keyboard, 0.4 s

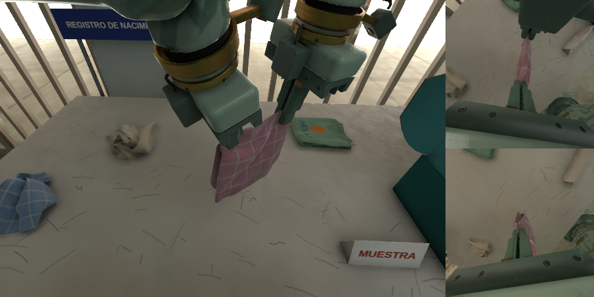R 98 183 285, -11 99 13, 49 16 -86, 3. L 9 185 229, 21 93 30, 48 17 -86, 3. Base. Head 3 42. Camera 426, 0 67 74, 100 0 0

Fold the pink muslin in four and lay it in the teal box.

R> d17 r16 s12 i3 e12 x3 L> d8 r15 w6 i3 e12 x3
